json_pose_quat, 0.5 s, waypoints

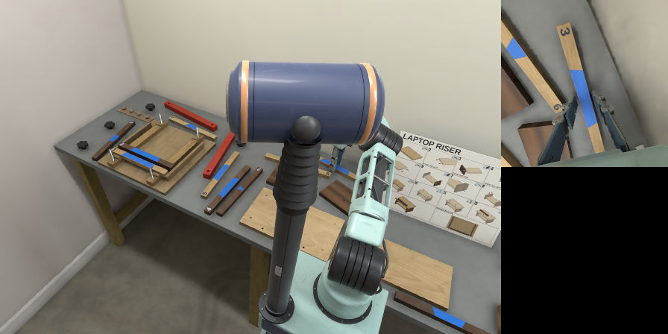R 674 199 35, 0 -1 -100, 98 -21 0, 36. Base. Camera -430 30 991, 64 34 -68, 48 -87 2
{"arm": {"position": [0.674, 0.199, 0.035], "rotation": [0.001, 0.778, 0.628, -0.004], "gripper": 0.036}, "base": [0.000, 0.000, 0.000]}

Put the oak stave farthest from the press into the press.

{"arm": {"position": [0.674, 0.199, 0.027], "rotation": [0.002, 0.778, 0.628, -0.003], "gripper": 0.015}}
